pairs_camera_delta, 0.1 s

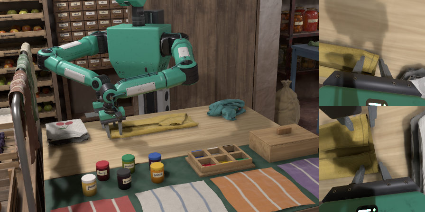R -246 92 1820, 15 97 18, -95 20 -25, 44. L -204 125 1713, 6 87 49, -95 20 -23, 44. Base. Camera 1462, -4 -95 -32

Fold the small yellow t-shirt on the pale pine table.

R: position x=+0 y=+2 z=+0 | L: position x=+0 y=+3 z=+2 | base forward=+0 left=+0 turn_left=+0.0
